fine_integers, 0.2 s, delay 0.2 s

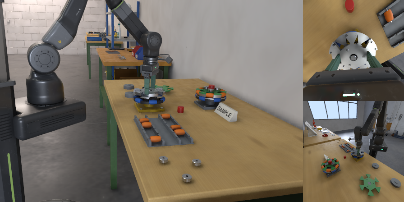R 422 -270 89, 0 0 -100, -94 -34 0, 80. Base. Camera -584 -1010 388, 78 56 -27, 59 -80 3
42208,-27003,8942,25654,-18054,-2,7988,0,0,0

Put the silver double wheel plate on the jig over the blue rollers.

42226,-27021,7805,25645,-18064,11,7084,1,-7,0
